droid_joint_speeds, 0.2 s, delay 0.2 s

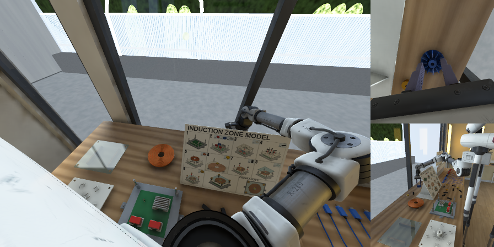R joints 40 105 -118 83 -59 68 -105, 792 -13 33, -13 12 -98, 70 71 0, 36. Torso joints 671. Base. Camera 245 36 628, 66 32 -68, 44 -90 0

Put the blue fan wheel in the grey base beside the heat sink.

[0.00, 0.00, 0.00, 0.00, 0.00, 0.00, 0.00, 1.00, 0.000, 0.000, 0.000, 0.00]
